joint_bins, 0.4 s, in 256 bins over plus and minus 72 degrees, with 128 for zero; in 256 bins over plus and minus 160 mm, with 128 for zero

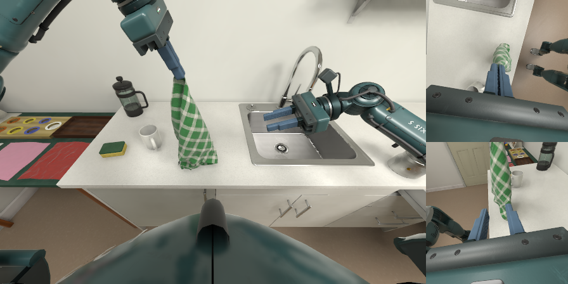R joints 48 64 -41 108 -47 63 -67, 431 -161 1173, 5 93 -36, 99 -1 11, 32. L joints 103 33 -65 96 -77 98 -23, 455 79 1299, 19 -33 -93, -98 0 -20, 2. Torso joints 492. Base. Head 0 46. Camera 110 0 1422, 70 0 -72, 0 -100 0

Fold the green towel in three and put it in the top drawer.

130 129 125 128 130 127 127 74 149 128 124 117 137 135 122 4 128 128 128 128 128 128
